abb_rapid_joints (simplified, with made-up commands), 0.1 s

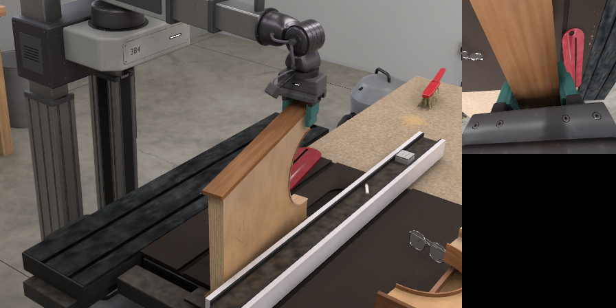R joints 6 114 114 1 -90 79, 676 -62 290, 0 2 -100, -100 -9 0, 44. Torso joints 741. Camera 1441 -1340 955, -53 71 -46, 79 61 2
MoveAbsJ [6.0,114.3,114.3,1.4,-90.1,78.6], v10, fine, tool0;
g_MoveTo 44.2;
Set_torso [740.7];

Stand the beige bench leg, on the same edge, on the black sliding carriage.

MoveAbsJ [6.7,101.6,101.6,1.7,-90.2,74.1], v600, fine, tool0;
g_MoveTo 34.3;
Set_torso [748.0];
